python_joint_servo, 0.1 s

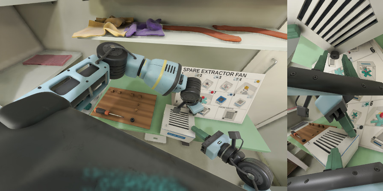R joints 5 23 -9 131 -123 55 -32, 391 -115 962, 56 75 -36, 80 -60 0, 0. L joints 107 6 -108 88 78 -52 -141, 494 -89 969, 28 -31 -91, 75 66 1, 40. Torso joints 495. Base. Camera 115 32 1418, 61 27 -74, 41 -91 0
right.servo_j([0.081, 0.400, -0.160, 2.279, -2.141, 0.962, -0.567])
right.gripper.move(0.000)
left.servo_j([1.861, 0.108, -1.889, 1.534, 1.356, -0.915, -2.453])
left.gripper.move(0.040)
torso.move(0.495)
base.move(0.000, 0.000, 0.000)

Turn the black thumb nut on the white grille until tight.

right.servo_j([0.083, 0.401, -0.162, 2.275, -2.145, 0.969, -0.564])
left.servo_j([1.863, 0.085, -1.881, 1.492, 1.416, -0.956, -2.502])
